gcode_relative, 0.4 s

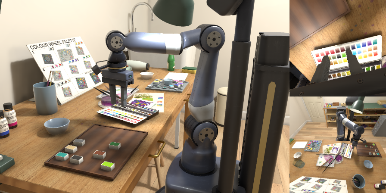R 344 168 83, 0 -2 -100, 98 -22 0, 37. Base. Camera -57 970 402, 33 -89 -32, -94 -35 -1

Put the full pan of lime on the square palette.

G91 G1 X-32.0 Y88.5 Z0.1 A-0.1 B-0.1 C2.7 S37.0
